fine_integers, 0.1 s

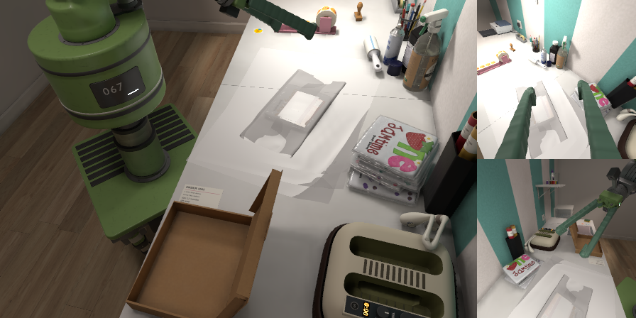R 416 460 396, 8 77 -63, 97 8 22, 112. Camera 1127 -90 886, -60 29 -75, 52 85 -9
41602,46042,39562,-15816,-18998,-9729,11226

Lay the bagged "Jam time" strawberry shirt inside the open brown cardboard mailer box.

44923,48128,35857,-16302,-20619,-9646,8027
